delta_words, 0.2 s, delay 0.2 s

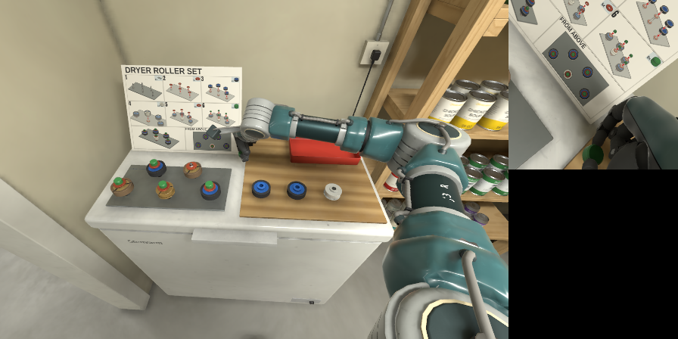R -39 462 507, -1 100 0, -31 0 95, 7, tips 19 31 106, 18 62 108, 6 45 63, -10 42 56, -22 41 51. Base. Head -26 46. Camera 553, 0 72 69, 100 0 0

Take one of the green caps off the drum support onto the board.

R right 45 down 61 away 5 tipnear 1 close 7t500506496i502491495m500500500r500500500l501500500 B500500500
